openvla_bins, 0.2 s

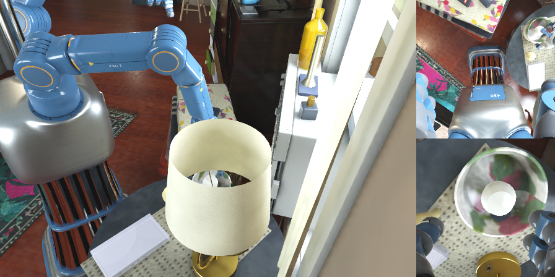R -13 115 1165, 0 77 64, 100 6 -6, 89, tips 0 -56 116, 16 55 117, -16 55 117. L -162 -461 1068, -1 77 64, 51 56 -66, 115, tips 0 72 116, 15 -71 117, -15 -71 117. Camera 1001, 1 -77 -64

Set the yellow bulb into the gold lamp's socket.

92 137 117 128 160 156 199 128 128 128 128 128 128 128 128 128 128 128 128 128 128 128 255 128 128 128 128 128 128 128 128 128
